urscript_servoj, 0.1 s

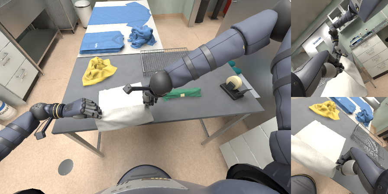R joints 110 23 -127 123 59 -56 109, 428 -44 953, -21 7 -98, 98 9 -20, 0, tips 13 44 124, 22 52 126, 2 48 125, -13 47 121, -28 49 109. L joints 12 58 -31 99 144 -65 -98, 395 179 943, 0 -73 -68, -1 68 -73, 0, tips 11 -45 124, 22 -49 125, 3 -52 126, -13 -47 122, -27 -49 110. Torso joints 740. Base. Head -6 54. Camera 122 -7 1441, 58 -6 -81, -10 -99 0
servoj([1.9209, 0.4025, -2.2168, 2.1542, 1.0382, -0.9719, 1.8975]) # right
rq_move(255) # right
set_thumb([0.013, 0.044, 0.124]) # right
set_index([0.022, 0.052, 0.126]) # right
set_middle([0.002, 0.048, 0.125]) # right
set_ring([-0.013, 0.047, 0.121]) # right
set_little([-0.028, 0.049, 0.109]) # right
servoj([0.2015, 1.0100, -0.5356, 1.7217, 2.5098, -1.1382, -1.7074]) # left
rq_move(255) # left
set_thumb([0.011, -0.045, 0.124]) # left
set_index([0.022, -0.049, 0.125]) # left
set_middle([0.003, -0.052, 0.126]) # left
set_ring([-0.013, -0.047, 0.122]) # left
set_little([-0.027, -0.049, 0.110]) # left
set_torso([0.740])
set_base([0.000, 0.000, 0.0000])
set_head([-0.1016, 0.9479])

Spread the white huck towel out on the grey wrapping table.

servoj([1.8863, 0.4021, -2.1930, 2.0577, 1.1742, -0.9431, 1.7492]) # right
set_thumb([0.019, 0.073, 0.108]) # right
set_index([0.019, 0.031, 0.116]) # right
set_middle([0.005, 0.039, 0.120]) # right
set_ring([-0.012, 0.047, 0.121]) # right
servoj([0.2020, 0.9859, -0.5386, 1.6840, 2.5089, -1.1429, -1.7262]) # left
rq_move(254) # left
set_thumb([0.018, -0.075, 0.108]) # left
set_index([0.019, -0.032, 0.117]) # left
set_middle([0.005, -0.041, 0.120]) # left
set_head([-0.1046, 0.9470])
